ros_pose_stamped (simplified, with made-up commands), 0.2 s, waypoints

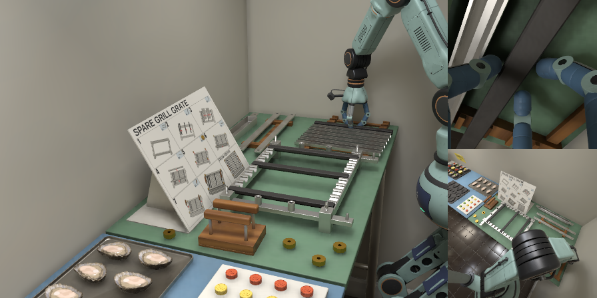R 227 -348 31, 1 4 -100, -34 -94 -4, 34, tips 0 -30 147, 20 12 147, -20 12 147. Base. Camera 424 1450 664, 15 -91 -38, -99 -15 -4
pose: {position: {x: 0.2269, y: -0.3484, z: 0.0306}, orientation: {x: -0.985, y: 0.170, z: -0.001, w: 0.018}}
gripper: {position: 0.0344}
thumb: {thumb_x: 0.0000, thumb_y: -0.0296, thumb_z: 0.1467}
index: {index_x: 0.0199, index_y: 0.0115, index_z: 0.1468}
middle: {middle_x: -0.0199, middle_y: 0.0117, middle_z: 0.1469}
base: {forward: 0.0000, left: 0.0000, turn_left: 0.000}

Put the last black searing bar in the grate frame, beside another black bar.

pose: {position: {x: 0.2269, y: -0.3485, z: 0.0306}, orientation: {x: -0.985, y: 0.170, z: -0.001, w: 0.018}}
gripper: {position: 0.0274}
thumb: {thumb_x: 0.0000, thumb_y: -0.0297, thumb_z: 0.1466}
index: {index_x: 0.0149, index_y: 0.0085, index_z: 0.1468}
middle: {middle_x: -0.0149, middle_y: 0.0087, middle_z: 0.1469}
base: {forward: 0.0001, left: 0.0000, turn_left: 0.000}
